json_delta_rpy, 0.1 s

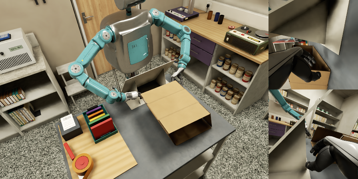R 359 -238 86, -15 55 -82, 65 68 34, 32, tips 15 23 124, 22 70 125, 4 70 126. L 485 78 76, 67 -29 -68, 35 94 -5, 32, tips 15 -24 124, 21 -71 125, 4 -70 125. Base. Camera 1027 -752 972, -58 43 -69, 65 76 -7

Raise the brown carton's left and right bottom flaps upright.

{"right": {"position": {"x": 5.4, "y": 1.3, "z": -0.8}, "rotation": {"roll": -1.4, "pitch": -5.3, "yaw": 2.0}}, "left": {"position": {"x": 0.7, "y": -1.7, "z": 0.0}, "rotation": {"roll": 1.5, "pitch": -1.3, "yaw": -1.4}, "grip": 0.34}}
